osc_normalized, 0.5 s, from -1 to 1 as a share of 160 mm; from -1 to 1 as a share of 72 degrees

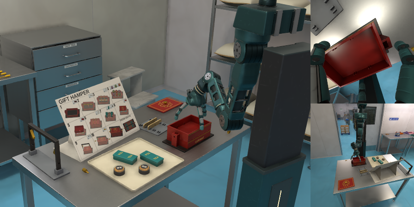R 432 -48 98, 0 -1 -100, -70 -72 1, 148, tips 0 -92 148, 79 46 148, -79 45 148. Base. Camera -916 1076 936, 77 -50 -40, -53 -84 4

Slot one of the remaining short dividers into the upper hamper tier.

[0.000, 0.000, 0.122, 0.000, 0.000, 0.000, -1.00, 0.000, 0.000, 0.000, 0.000, 0.000, 0.000, 0.000, 0.000, 0.000, 0.000, 0.000, 0.000]
